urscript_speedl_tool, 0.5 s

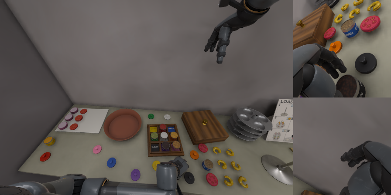R 259 146 412, 0 100 0, 14 0 99, 96, tips 17 -13 122, 29 106 123, 6 107 125, -18 107 121. L 167 670 148, 0 100 0, -80 0 -60, 49, tips 17 -16 123, 27 -82 125, 6 -82 124, -13 -41 66. Base. Camera 725, 0 67 74, 100 0 0

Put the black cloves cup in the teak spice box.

speedl(in_tool([0.000, 0.000, 0.000, 0.00, 0.00, 0.00]), a=5) # right
rq_move(0) # right
set_thumb([0.000, 0.000, 0.000]) # right
set_index([0.000, 0.000, 0.000]) # right
set_middle([0.000, 0.000, 0.000]) # right
set_ring([0.000, 0.000, 0.000]) # right
speedl(in_tool([-0.001, 0.001, 0.026, 0.00, 0.00, 0.00]), a=5) # left
rq_move(184) # left
set_thumb([0.001, -0.031, -0.004]) # left
set_index([-0.003, 0.023, -0.001]) # left
set_middle([0.000, 0.022, -0.003]) # left
set_ring([0.000, 0.001, -0.011]) # left
set_base([0.000, 0.000, 0.000])
